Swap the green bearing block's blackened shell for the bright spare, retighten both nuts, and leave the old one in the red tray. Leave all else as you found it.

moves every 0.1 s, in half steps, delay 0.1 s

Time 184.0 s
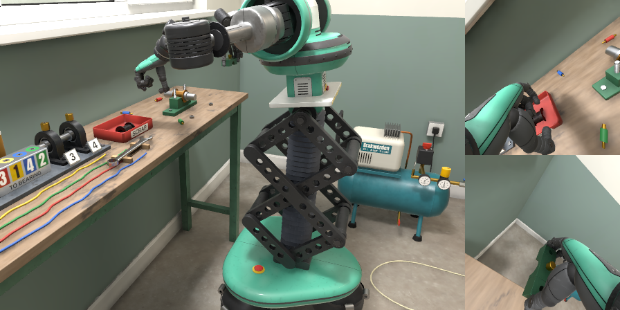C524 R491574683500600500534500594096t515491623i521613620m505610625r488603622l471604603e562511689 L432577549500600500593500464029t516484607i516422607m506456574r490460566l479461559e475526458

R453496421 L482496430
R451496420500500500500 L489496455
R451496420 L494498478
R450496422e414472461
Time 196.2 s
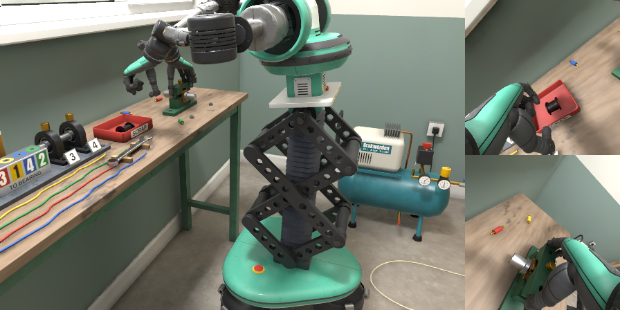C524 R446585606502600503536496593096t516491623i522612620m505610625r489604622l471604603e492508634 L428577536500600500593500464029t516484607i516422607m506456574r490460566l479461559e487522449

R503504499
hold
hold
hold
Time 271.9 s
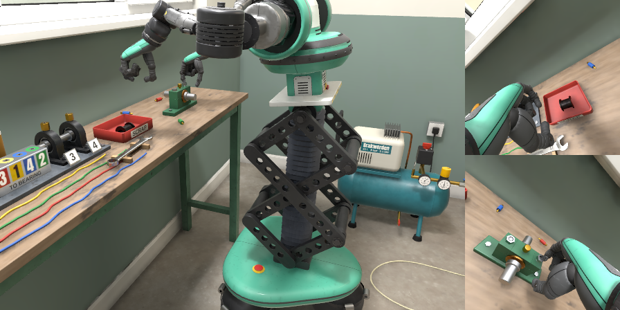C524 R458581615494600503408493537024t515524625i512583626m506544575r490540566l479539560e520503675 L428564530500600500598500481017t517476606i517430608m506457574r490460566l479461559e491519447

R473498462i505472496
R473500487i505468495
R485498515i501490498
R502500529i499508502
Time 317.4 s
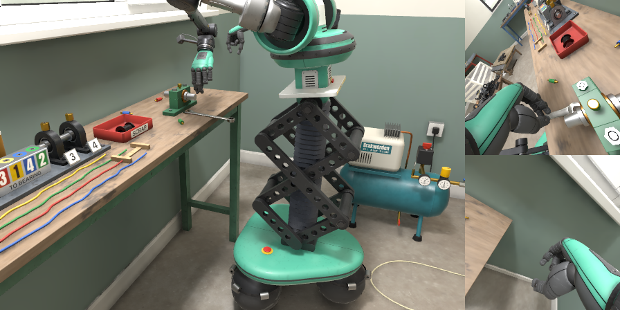C524 R500564707495600503415494552017t515524625i515569625m506544575r490540566l479539560e607528709 L467584593506600499520500598000t515458625i524447626m506446625r490460566l479461560e463499544

L499500490511500497500t500513499i499490499m500488500
L497500480524500495500t500518500i500483500m500483500
L494498469536500493500i500486500e510496400
L493500459544500490500
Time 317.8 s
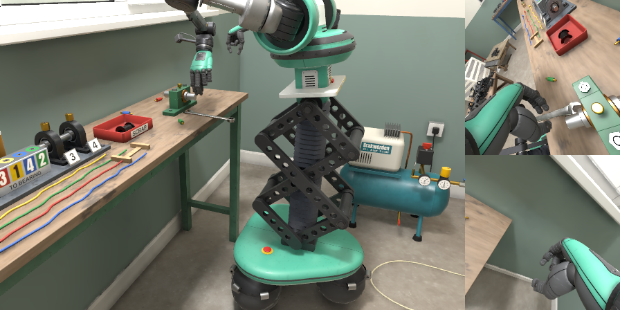C524 R500565707495600503415494552017t515524625i515569625m506544575r490540566l479539560e607528709 L467584590508599511519488597024t515473624i524434626m506433625r490460566l479461560e463500537

L492500457550502489500
L492502457550502489500m500499500
L492500457552502490500
L492502457552500490500
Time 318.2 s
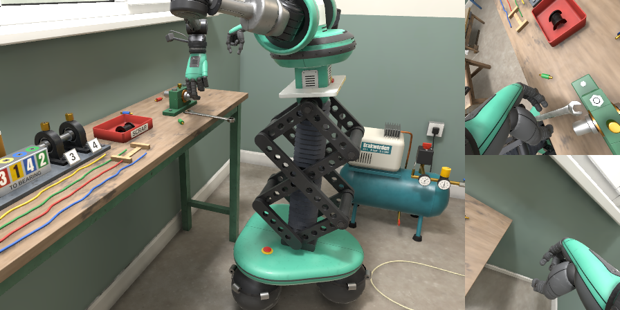C524 R500564707495600503415494552017t515524625i515569625m506544575r490540566l479539560e607528709 L466584583516588545518453586033t515477625i524429625m506429625r490460566l479461560e470503508

L494504458550500489500
L502508460550502489500
L512514463550502489500
L522520464550500489500
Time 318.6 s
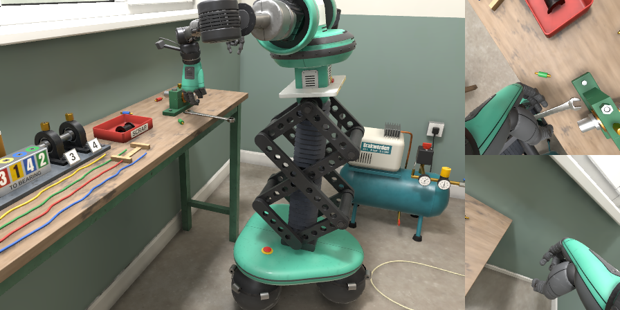C524 R500564707495600503415494552017t515524625i515569625m506544575r490540566l479539560e607528709 L466585575523564573513423563034t515478625i524429625m506429625r490460566l479461560e490516482

L527522467550500489500
L533524473550500489500
L534526476547502490500e576514474
L537532479542502491500e553498484
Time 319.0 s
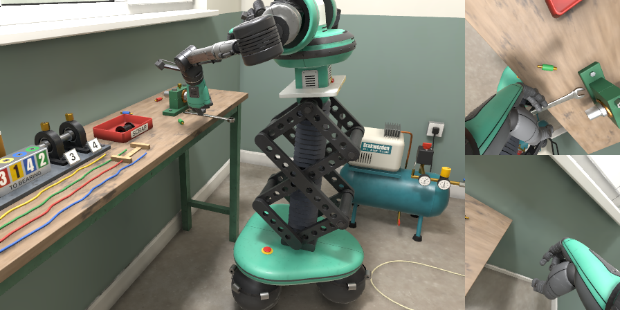C524 R500564707495600503415494552017t515524625i515569625m506544575r490540566l479539560e607528709 L473589570527531591506405530034t515478625i524429625m506429625r490460566l479461560e512525471

L539538483535500494500e530490492
L538540489528500495500e511490497
L533542493523502497500e494494499
L524540498515502497500e479498504
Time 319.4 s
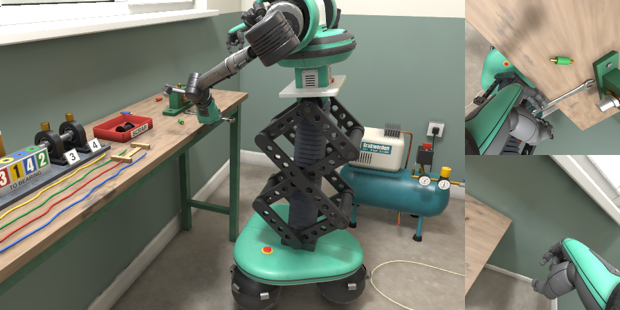C524 R500564707495600503415494552017t515524625i515569625m506544575r490540566l479539560e607527709 L481596567529506596501400506034t515478625i524429625m506429625r490460566l479461560e519524469

L513540501508500498500e467496507
L504536505e463496509
L502532505e462500511
L500526504
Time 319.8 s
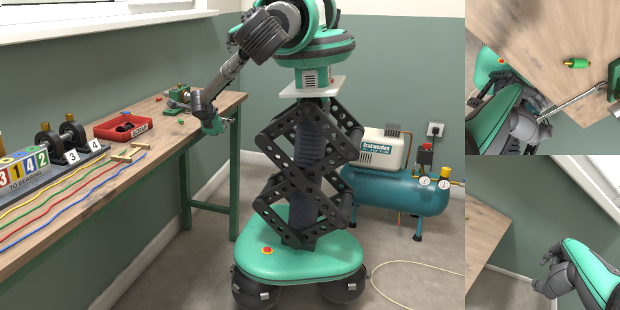C524 R500564707495600503415494552017t515524625i515569625m506544575r490540566l479539560e607528709 L484603568529500596500400500034t515477625i524429625m506429625r490460566l479461560e513523471

L498518503
L499510502
hold
L500500500
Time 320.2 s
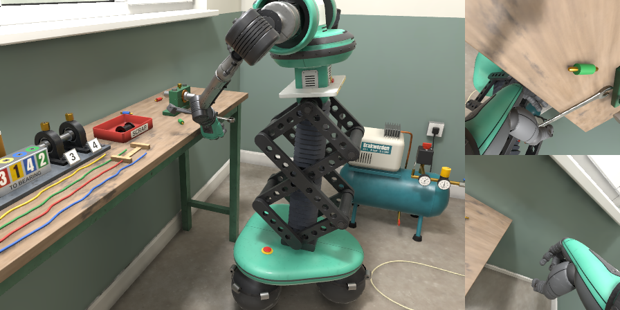C524 R500564707495600503415494552017t515524625i515569625m506544575r490540566l479539560e607528709 L484607568529500596500400500034t515477625i524429625m506429625r490460566l479461560e508524472

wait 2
L503498504
L504498509
L506496515
L508496518
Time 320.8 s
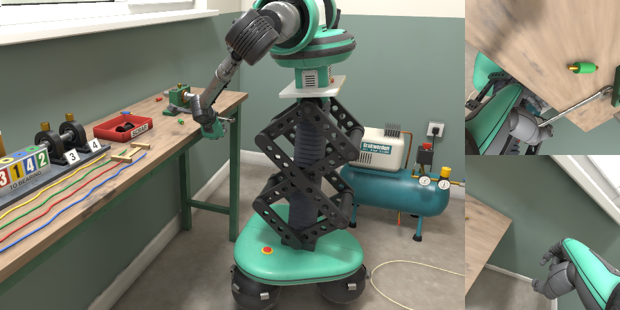C524 R500564707495600503415494552017t515524625i515569625m506544575r490540566l479539560e607528709 L484607569529500596500400500034t515477625i524429625m506429625r490460566l479461560e508524472

L508496518
L509496517
L509498517
L506500517
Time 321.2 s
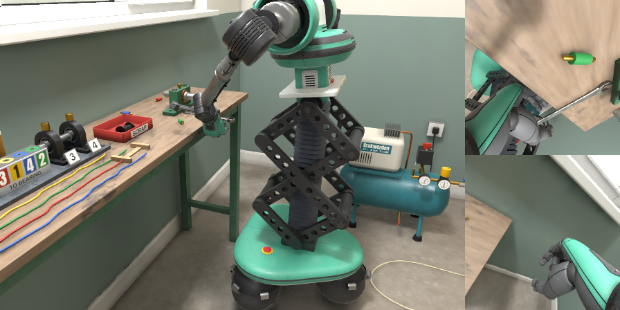C524 R500564707495600503415494552017t515524625i515569625m506544575r490540566l479539560e607528709 L486606573529500596500400500034t515478625i524429625m506429625r490460566l479461560e506524473

L504500514
L501500510
L502500505
hold
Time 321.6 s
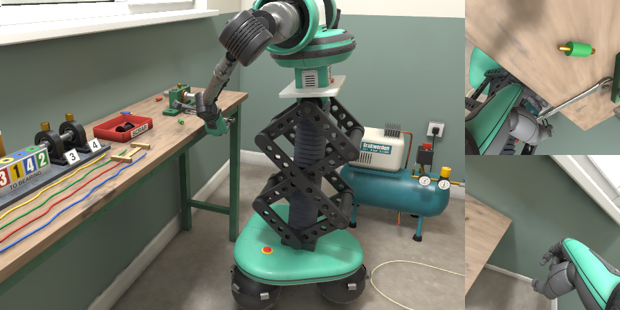C524 R500564707495600503415494552017t515524625i515569625m506544575r490540566l479539560e607528709 L487606576529500596500400500034t515478625i524429625m506429625r490460566l479461560e505525474

hold
hold
Lt500494500i500505500m500505500
hold
Lt500494500i500505500m500505500
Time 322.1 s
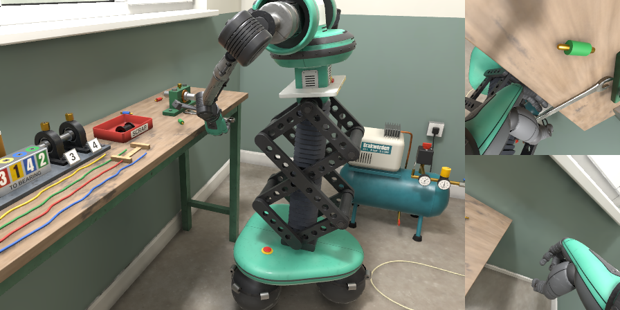C524 R500564707495600503415494552017t515524625i515569625m506544575r490540566l479539560e607528709 L487606576529500596500400500028t515475625i524431626m506431625r490460566l479461560e504525474

Lt500495500i500506500m500505500
Lt500495500i500505500m500505500
Lt500495500i500506500m500505500
Lt500495500i500506500m500505500
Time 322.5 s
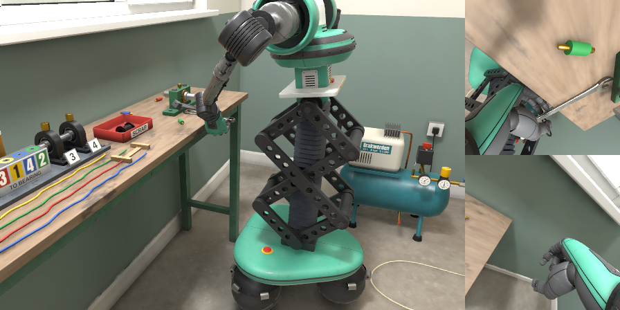C524 R500564707495600503415494552017t515524625i515569625m506544575r490540566l479539560e607528709 L487606576529500596500400500015t515468625i524438626m506437625r490460566l479461560e504525474

Lt500495500i500506500m500505500
Lt500495500i500506500m500505500
Lt500495500i500501500m500505500
L500498500t500494500m500505500
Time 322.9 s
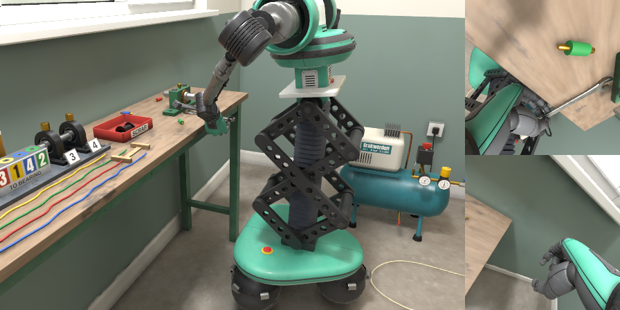C524 R500564707495600503415494552017t515524625i515569625m506544575r490540566l479539560e607528709 L487606576529500596500400500004t515462625i524444626m506443626r490460566l479461560e504525474

Lt500495498i499505498m500502498
Lt501486494i498511496m499507495r500500498l500499498
Lt503478489i497515494m499511493r500500497l501500497
Lt503475488i497515494m499512494r500500497l501500497
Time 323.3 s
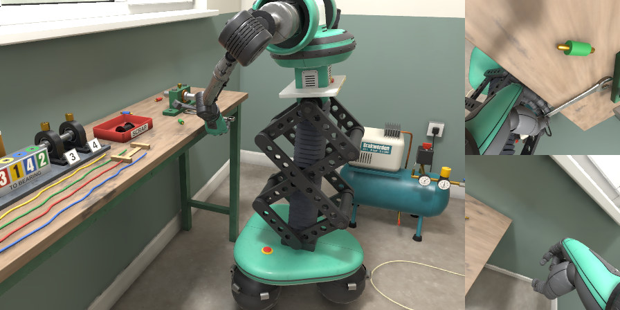C524 R500564707495600503415494552017t515524625i515569625m506544575r490540566l479539560e607528709 L487606576529500596500400500001t515460624i524445626m506445625r490460565l479461559e504525474

Lt503476489r500500497l501499497
Lr500500497l501500497
Lr500500497l500500498
Lr500500497l500500498
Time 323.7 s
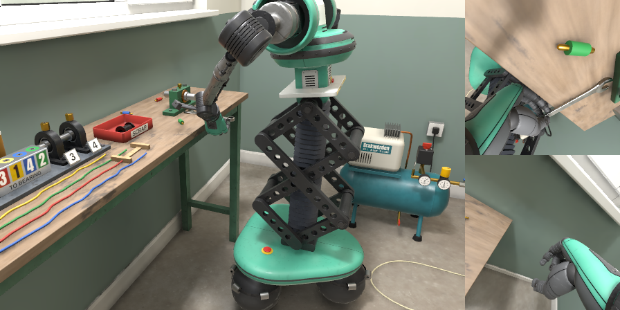C524 R500564707495600503415494552017t515524625i515569625m506544575r490540566l479539560e607528709 L487606576529500596500400500000t515460624i525445626m506445625r490460561l479461555e504525474

L499498497
L498498495r500499498l500499498
L498496492
L496494491
